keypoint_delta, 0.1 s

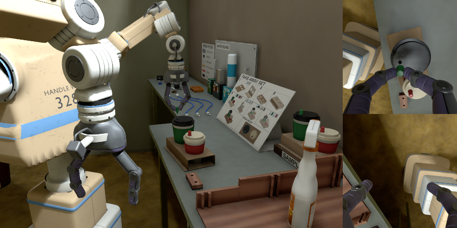R -127 293 443, 0 100 0, -97 0 24, 88, tips 0 -53 146, 0 52 146. L 15 300 1028, 0 100 0, 99 0 16, 6, tips 0 12 145, 0 -10 146. Base. Camera 487, -1 30 95, 100 2 0

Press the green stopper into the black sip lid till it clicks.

R500500500505500499496500501t500500500i500500500 L500508498493501500505501502t500478489i500532480 B500500500
